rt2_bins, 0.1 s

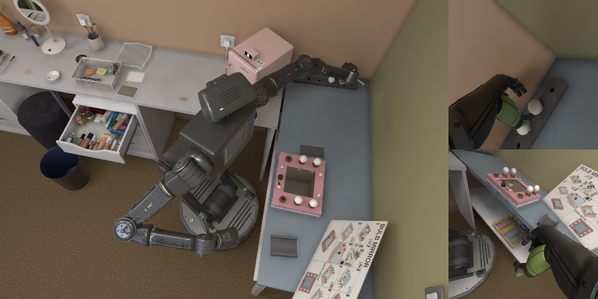R 236 -243 66, -18 20 -96, 65 76 3, 26, tips 15 18 124, 15 75 126, 6 43 74, -10 40 66, -21 39 59. L 257 865 78, -28 23 -93, 4 -97 -25, 49, tips 15 -15 124, 23 -79 125, 6 -79 125, -10 -40 66, -21 -39 60. Base. Camera 437 -542 1441, -29 40 -87, 81 59 0

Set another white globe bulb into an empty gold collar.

0 128 128 128 128 128 128 185 128 128 128 128 128 128 128 128 128 128 128 128 128 128 128 128 128 122 128 128 128 125 128 128 128 128 128 128 128 128 128 128 128 128 128 128 128 128 128 128
